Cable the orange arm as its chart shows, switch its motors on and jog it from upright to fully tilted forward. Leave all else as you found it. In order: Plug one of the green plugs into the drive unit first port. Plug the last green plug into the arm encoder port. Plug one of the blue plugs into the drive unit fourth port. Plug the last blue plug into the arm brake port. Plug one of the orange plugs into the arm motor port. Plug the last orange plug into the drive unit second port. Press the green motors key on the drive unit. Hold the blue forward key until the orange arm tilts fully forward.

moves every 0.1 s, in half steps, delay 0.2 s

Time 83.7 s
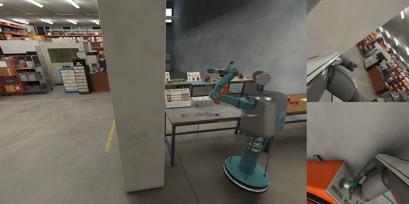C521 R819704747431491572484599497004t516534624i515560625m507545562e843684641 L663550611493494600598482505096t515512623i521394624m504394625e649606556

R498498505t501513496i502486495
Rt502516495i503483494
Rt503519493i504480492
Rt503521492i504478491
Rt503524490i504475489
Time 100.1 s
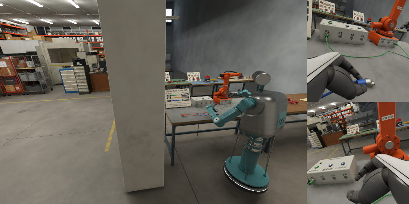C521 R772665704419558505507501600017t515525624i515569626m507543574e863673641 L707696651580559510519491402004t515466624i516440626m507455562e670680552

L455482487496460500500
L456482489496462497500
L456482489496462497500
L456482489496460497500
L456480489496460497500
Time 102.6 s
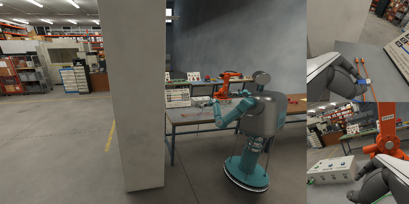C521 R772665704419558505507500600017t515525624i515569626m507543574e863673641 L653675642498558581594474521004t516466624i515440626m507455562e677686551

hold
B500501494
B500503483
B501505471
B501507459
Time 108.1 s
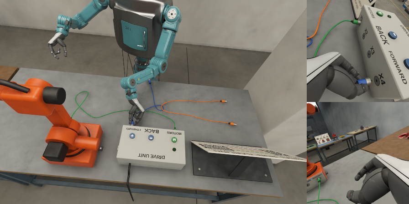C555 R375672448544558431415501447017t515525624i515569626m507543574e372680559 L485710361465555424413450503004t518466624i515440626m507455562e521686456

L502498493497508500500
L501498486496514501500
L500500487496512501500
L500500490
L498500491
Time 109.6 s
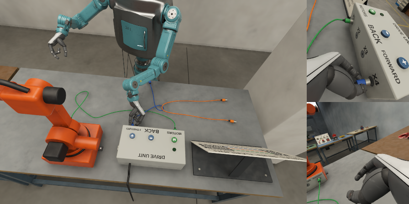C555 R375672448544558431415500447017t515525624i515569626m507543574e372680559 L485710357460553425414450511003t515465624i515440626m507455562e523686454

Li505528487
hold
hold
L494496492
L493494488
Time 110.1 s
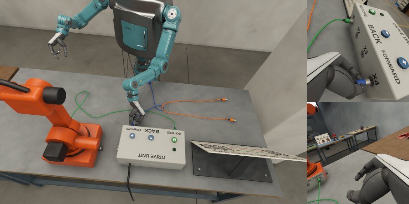C555 R375672448544558431415500447017t515525624i515569626m507543574e372680559 L485710357460553425414450511003t515465624i515440625m507455562e523686454

L493494485
L493494485
L493494482
L492494481
hold
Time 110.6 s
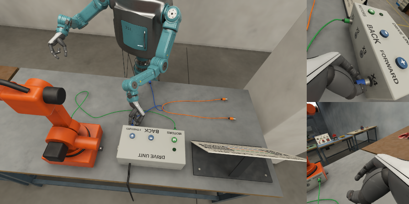C555 R375671449544558431415500447017t515525624i515569626m507543574e372680559 L485709356460554426414450510003t514465624i515440626m507455562e522684453

L493494488
hold
hold
L493496495
L496496501
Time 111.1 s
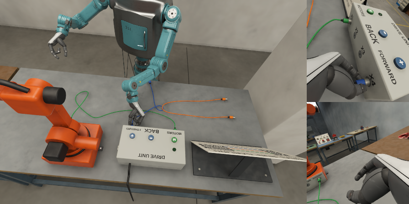C555 R375671449544558431415500447017t515525624i515569626m507543574e372680559 L485709355460554426414450510003t514465624i515440626m507455562e521683452

L498498504
L499500506
hold
L498498504500502500500
hold
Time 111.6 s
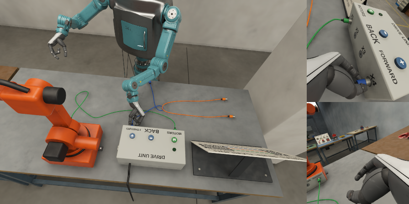C555 R375672448544558431415501447017t515525624i515569626m507543574e372680559 L485709356460553425414450511003t516465624i515440626m507455562e522685453

hold
hold
hold
hold
Lt502478491i504523490
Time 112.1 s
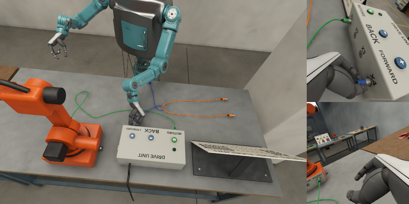C555 R375672448544558431415501447017t515525624i515569626m507543574e372680559 L485709356459553425414450511003t516465624i515440626m507455562e522685453

Lt501491497i502509497
Lt499500500i497500500
Lt498501500i494499500
Lt499502500i498499500
L500502500t500503500i499499499
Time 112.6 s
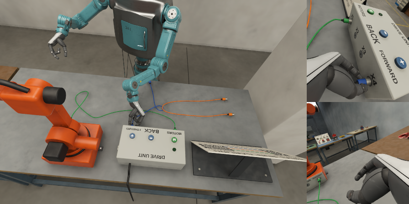C555 R375672448544558431415500447017t515525624i515569626m507543574e372680559 L485709356459553425414450511005t516466624i516438626m507455562e522685454

Lt500506500i500496499m500500501
Lt500508500i500492499m500501505
Lt499506500i500494500m500501504
Li499498500m500502508
L501498502m500501507
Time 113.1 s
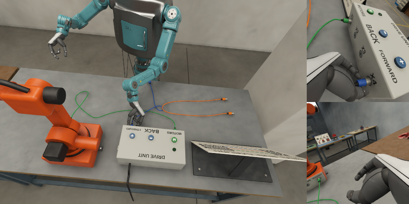C555 R375672448544558431415501447017t515525624i515569626m507543574e372680559 L485709356459553426414450512015t516474624i515431625m507456565e522685454

L510488518i500501500m500500503e517510505
L521474535m500500502
L524456545500500497500m500500502
L522444549499498493500
L517432553498498488500m500499502
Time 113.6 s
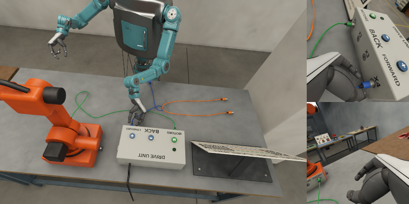C555 R375672448544558431415501447017t515525624i515569626m507543574e372680559 L488706361459553426414450512017t515475624i515430625m507457572e525687455

L515426553498498488500
L511448535498498491500e507498497
L503478513
hold
hold
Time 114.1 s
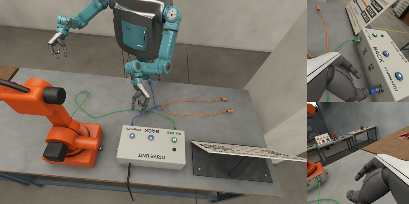C555 R375672448544558431415500447017t515525624i515569626m507543574e372680559 L492691372464555424411457511017t515476624i515431625m507456574e528690457

hold
hold
hold
hold
hold
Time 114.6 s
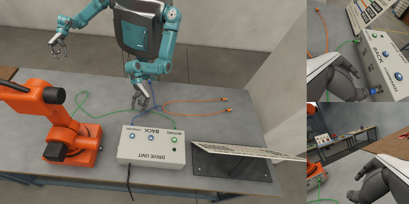C555 R375672448544558431415501447017t515525624i515569626m507543574e372680559 L492691372465555424410457511017t515475624i515431625m507456574e528689457

hold
hold
hold
hold
hold
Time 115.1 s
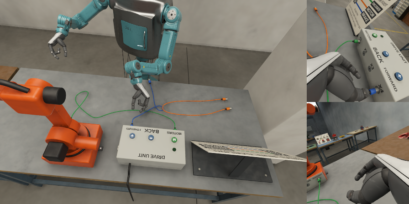C555 R375672448544558431415501447017t515525624i515569626m507543574e372680559 L492691372465555424410457511017t515475624i515431625m507456574e528689457

hold
hold
hold
hold
hold
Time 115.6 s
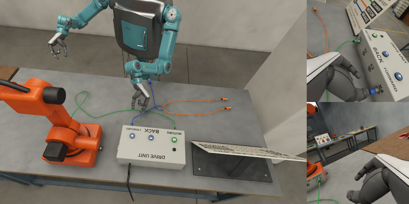C555 R375672448544558431415501447017t515525624i515569626m507543574e372680559 L492691372465555424410457511017t515475624i515431625m507456574e528689457

hold
hold
hold
hold
hold
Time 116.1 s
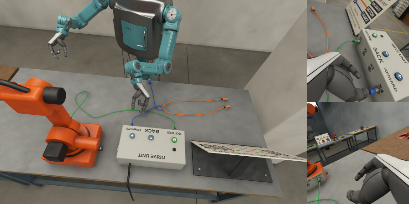C555 R375672448544558431415501447017t515525624i515569626m507543574e372680559 L492691372465555424410457511017t515475624i515431625m507456574e528689457

hold
hold
hold
hold
hold
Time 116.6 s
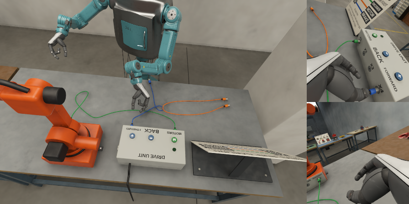C555 R375672448544558431415501447017t515525624i515569626m507543574e372680559 L492691372465555424410457511017t515475624i515431625m507456574e528689457

hold
hold
hold
hold
hold
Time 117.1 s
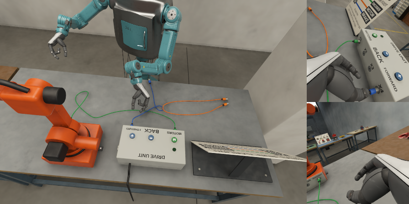C555 R375672448544558431415501447017t515525624i515569626m507543574e372680559 L492691372465555424410457511017t515475624i515431625m507456574e528689457

hold
hold
hold
hold
hold
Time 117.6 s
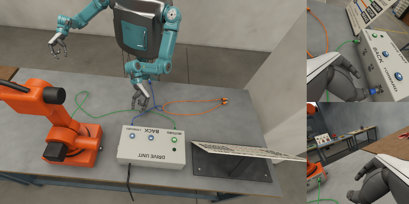C555 R375672448544558431415501447017t515525624i515569626m507543574e372680559 L492691372465555424410457511017t515475624i515431625m507456574e528689457

hold
hold
hold
hold
hold
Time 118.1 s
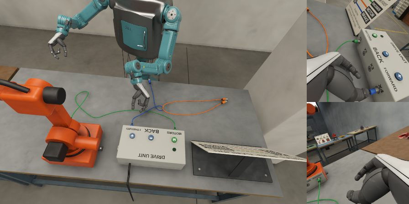C555 R375672448544558431415501447017t515525624i515569626m507543574e372680559 L492691372465555424410457511017t515475624i515431625m507456574e528689457

hold
hold
hold
hold
hold
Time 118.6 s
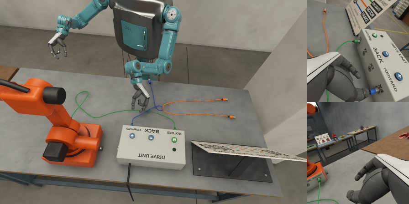C555 R375672448544558431415501447017t515525624i515569626m507543574e372680559 L492691372465555424410457511017t515475624i515431625m507456574e528689457

hold
hold
hold
hold
hold
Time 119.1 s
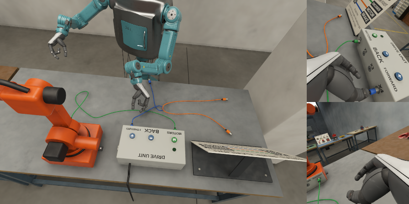C555 R375672448544558431415501447017t515525624i515569626m507543574e372680559 L492691372465555424410457511017t515475624i515431625m507456574e528689457

hold
hold
hold
hold
hold
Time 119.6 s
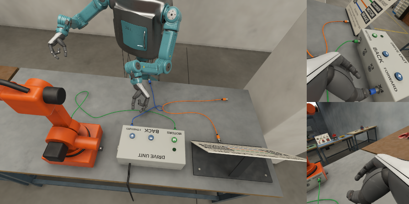C555 R375672448544558431415501447017t515525624i515569626m507543574e372680559 L492691372465555424410457511017t515476624i515431625m507456574e528689457

hold
hold
L494498515500516497500t500499500i500501500
L489498527499532496500
L487498534498538494500
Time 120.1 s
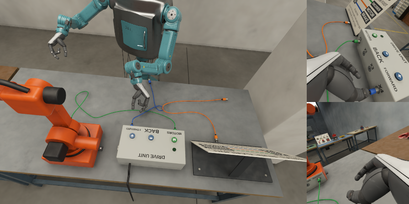C555 R375672448544558431415501447017t515525624i515569626m507543574e372680559 L491691372464555424410457512017t515475624i515431625m507456574e528689457

L485498535498538494500
L484498534498540494500
L484498534499540496500e546510512
L484498534497538497500e546506509
L484500534496538495500
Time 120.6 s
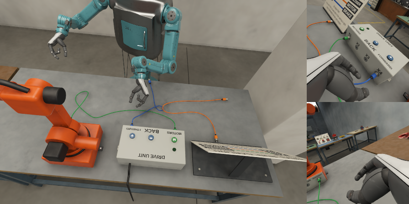C555 R375672448544558431415501447017t515525624i515569626m507543574e372680559 L487690382443556440418463543016t515475624i515431625m507456574e538694461

L484500534496538495500
L482498532496538495500
L482498532495538497500
L482498532495540497500
L484498534496540498500
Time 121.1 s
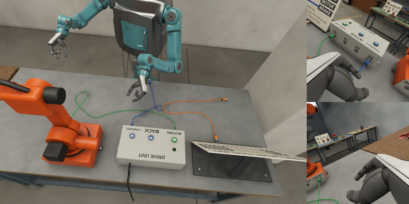C555 R375672448544558431415501447017t515525624i515569626m507543574e372680559 L482690392428557460436468569016t515475624i515431625m507456574e548695464

L484498531496538498500
L482498532496538498500e540488498
L482498532496538498500
L482498532494540499500
L482498532494540499500
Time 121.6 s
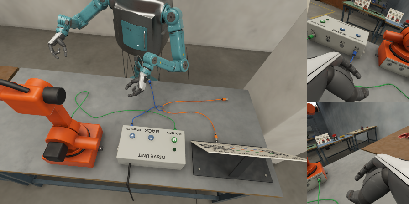C555 R375672448544558431415501447017t515525624i515569626m507543574e372680559 L477689401420558484463473589016t515475624i515431625m507456574e558694465

L481498531494538499500
L480498532494538499500
L480498532494538499500
L481498534493538501500
L481500534494538502500
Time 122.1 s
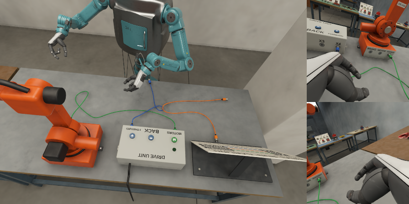C555 R375672448544558431415501447017t515525624i515569626m507543574e372680559 L472689411419558510496478597016t515475624i515431625m507456574e566690464

L480498532494538502500
L480498532494538502500
L480498532494540502500
L480498532496540501500
L480498532494538502500
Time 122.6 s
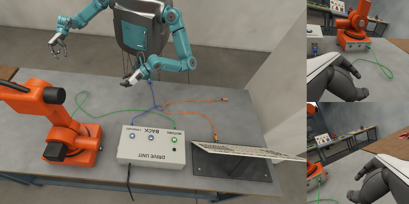C555 R375672448544558431415501447017t515525624i515569626m507543574e372680559 L467689421426559533529484594016t515475624i515431625m507456574e569686461

L478498533495538504500
L478498533495538504500
L478498533495538504500
L478498533495538504500
L477498535497538505500
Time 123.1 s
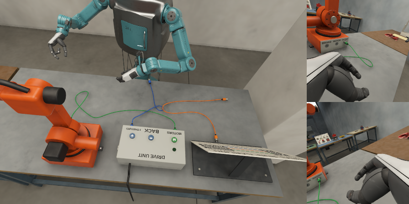C555 R375672448544558431415500447017t515525624i515569626m507543574e372680559 L462688430440559554560489579016t515475624i515431625m507456574e567684456

L477498535497538505500
L477500535497538505500
L478498533497538505500
L477498535497538505500
L477498535498538504500
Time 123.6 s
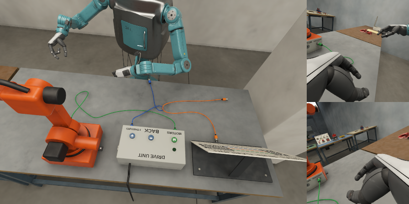C555 R375672448544558431415500447017t515525624i515569626m507543574e372680559 L457688440459559570584495554016t515475624i515431625m507456574e558683452

L477498535498538504500
L478498533497536505500
L486500521498524504500
hold
L500500500
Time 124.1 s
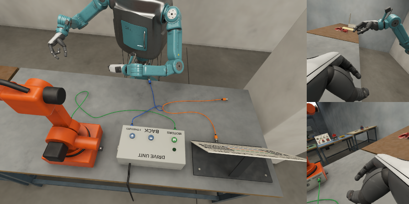C555 R375672448544558431415501447017t515525624i515569626m507543574e372680559 L452687449481559578597500523016t515475624i515431625m507456574e546683449

hold
hold
B499503500
B496510500
B492521499
B488533498
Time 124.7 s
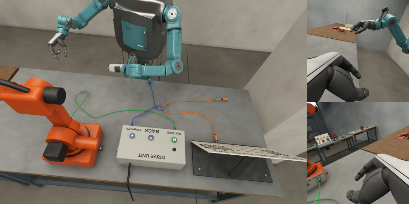C555 R376672448544558431415501447017t515525624i515569626m507543574e372680559 L452687449482559579598500522016t515475624i515431625m507456574e545682448

B484543498
B481551498
B479556498
B477559497
B477560497
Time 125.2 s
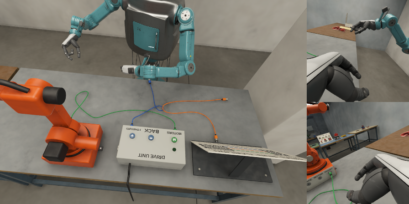C555 R398672447543558431415501447017t515525624i515569626m507543574e393680558 L475687448483559579598500521016t515475624i515431625m507456574e564682447

B478559498
B479556498
B481550498
B484543498
B488533498
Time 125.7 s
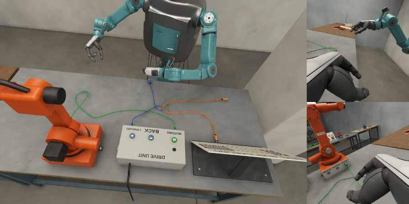C555 R431672446542558431415500448017t515525624i515569626m507543574e427680557 L508687446483559579598500521016t515475624i515431625m507456574e598682444

B492523499
B496511500
hold
hold
L493538501 B500500500
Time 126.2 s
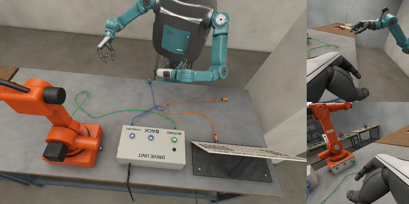C555 R446671445542558430414500448017t515525624i515569626m507543574e444680556 L522687445483559579598500520016t515475624i515431625m507456574e614682442

L488574502
L485592504
L484584503
L491554502499500498500
L496520501
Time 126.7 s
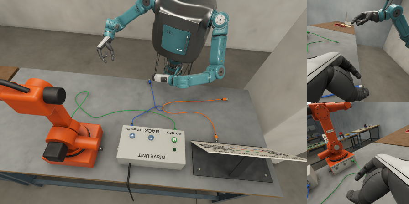C555 R445672445542558430414501448017t515525624i515569626m507543574e444680556 L519702445484559579598500520016t515475624i515431625m507456574e612686445

L500504500
hold
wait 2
L468524505502498496500
L440548512504496492500
L445554514502496493500
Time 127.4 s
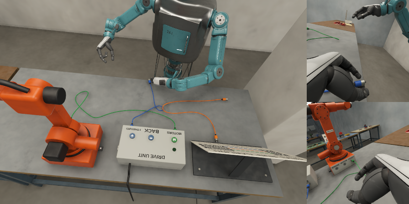C555 R445672445542558430414500448017t515525624i515569626m507543574e444680556 L519707445484559579598500520016t515475624i515431625m507456574e611688447

L469544507499498496500
L490536503
L497526500
L500516500
hold
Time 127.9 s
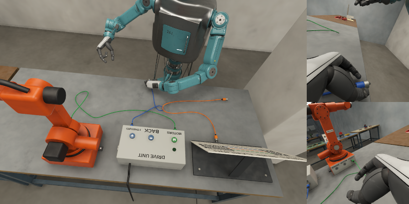C555 R445672445542558430414500448017t515525624i515569626m507543574e444680556 L509718448486559579598495522016t515475624i515431625m507456574e601689449

hold
Lt500497500i500502500
Lt500495500i500504500
Li500505500
Lt500495500i500505500
Lt500496500i500505500
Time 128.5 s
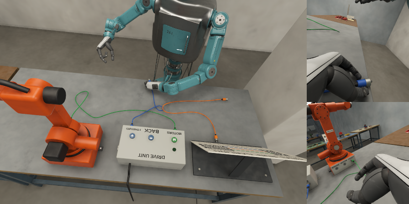C555 R445672445542558430414501448017t515525624i515569626m507543574e444680556 L509720448485559579597495522013t515472624i516433625m507456574e601689450

Lt500496500i500505500
Lt499496500i500506500
Lt500495498i500506498m500500499
Lt501485494i502516493m500500497
Lt503475489i505525488
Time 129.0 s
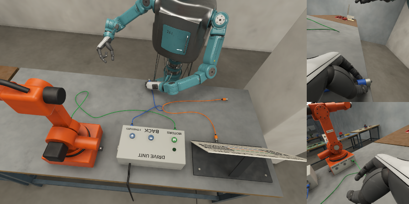C555 R445672445542558430414501448017t515525624i515569626m507543574e444680556 L509720448485559579597495522005t515467625i516438626m507456574e601689450

Lt503473488i505526488m500500497
Lt502476490i504523490m500500497
Lt503474489i505525488m500500497
Lt502477491i502523490m500500497
Lt503485495i499516494m500500497
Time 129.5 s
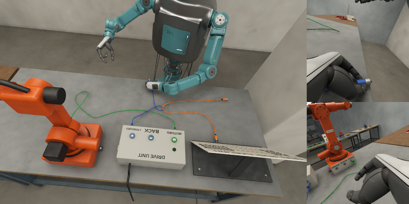C555 R445672445542558430414501448017t515525624i515569626m507543574e444680556 L509720448485559579597495522002t515465624i518440625m507456570e601689450

Lt503489497i499511496m500500497
Li498512496m500500497
Li500512496m500500497
Li501511496
Lm500499498
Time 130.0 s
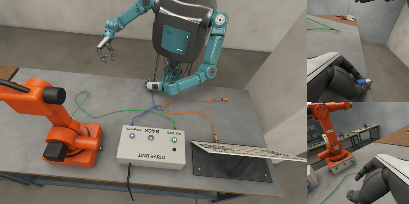C555 R445672445542558430414501448017t515525624i515569626m507543574e444680556 L509720448485559579597495522004t516466624i516440625m507456566e601689450

L500490500
L502460499
L505436493502496499500
L517438486502488499500
L532454479502480499500
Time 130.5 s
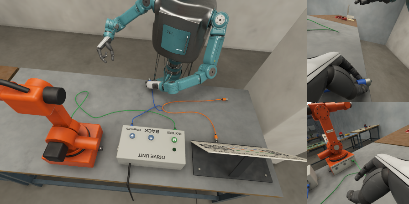C555 R445672445542558430414501448017t515525624i515569626m507543574e444680556 L509716448485559579597495522004t516466624i516440625m507455563e602689449

L543466473500470500500
L549474468500464500500
L552478466502462499500
L553480464502462499500
L552480466502464499500
